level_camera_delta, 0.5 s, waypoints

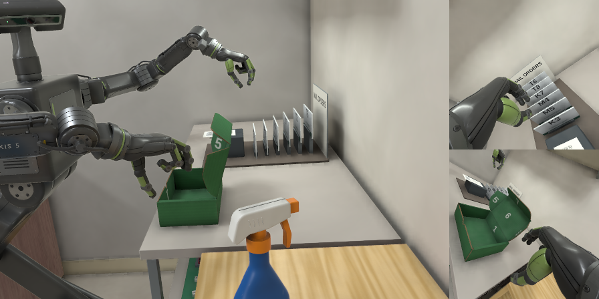R -136 292 781, 29 92 25, 73 -39 57, 76, tips 15 1 124, 24 92 125, 7 92 126, -10 40 66, -21 39 60. L 55 195 1413, 26 96 -2, -96 26 3, 14, tips 15 -32 125, 24 -62 125, 6 -61 125, -10 -40 66, -22 -39 59. Base. Camera 1272, -2 29 96, 100 7 0

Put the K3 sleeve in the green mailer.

R500500500500500500501t500500500i500500500m500500500r500500500l501500499 L524673492500500489500t500500500i500500500m500500500r500500500l500500500 B500500500
